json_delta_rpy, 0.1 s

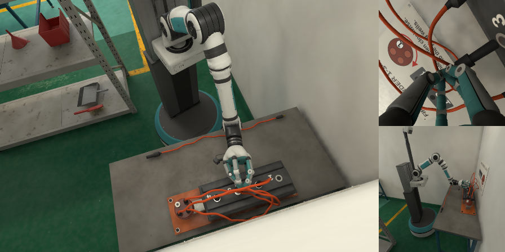R 784 -158 1026, 87 -48 3, 48 87 3, 8, tips 0 -3 147, 10 -3 142, 9 14 146, -10 12 146, -9 -2 143. Base. Camera 853 -335 1828, -42 16 -89, 52 85 -9

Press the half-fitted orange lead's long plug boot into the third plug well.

{"arm": {"position": {"x": 0.1, "y": 0.2, "z": -2.2}, "rotation": {"roll": 0.2, "pitch": -1.4, "yaw": 0.0}, "grip": 0.22}}
